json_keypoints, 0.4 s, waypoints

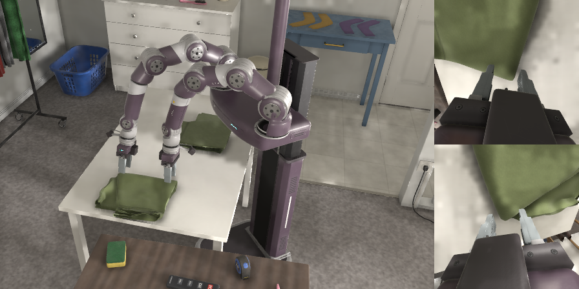R 521 -208 64, 19 7 -98, 66 73 18, 47. L 368 -70 63, 12 13 -98, -66 -73 -17, 47. Base. Camera 880 1255 1264, -39 -71 -59, -89 46 3
{"right": {"points": [497.8, -215.4, 181.5, 499.2, -231.9, 58.1, 543.0, -183.2, 70.0]}, "left": {"points": [353.7, -85.0, 180.7, 345.7, -94.2, 56.7, 389.9, -44.8, 68.5]}, "base": [0.0, 0.0, 0.000]}

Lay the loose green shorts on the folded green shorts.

{"right": {"points": [494.2, -208.4, 143.1, 496.8, -226.0, 19.8, 540.7, -177.4, 31.8]}, "left": {"points": [354.4, -83.4, 143.7, 347.2, -92.3, 19.6, 391.9, -43.5, 31.8]}, "base": [0.1, 0.0, 0.000]}
